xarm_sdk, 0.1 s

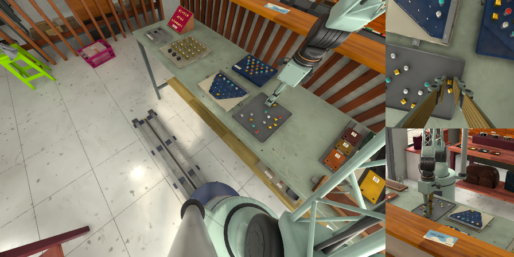R 655 114 890, 0 0 -100, 97 -25 0, 22. Camera 34 243 1457, 38 24 -89, 52 -85 0
arm.set_servo_cartesian([654.9, 114.4, 890.0, -179.9, 0.0, 75.7])
arm.set_gripper_position(106)

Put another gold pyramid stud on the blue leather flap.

arm.set_servo_cartesian([654.9, 114.4, 889.5, -179.9, 0.0, 75.7])
arm.set_gripper_position(0)
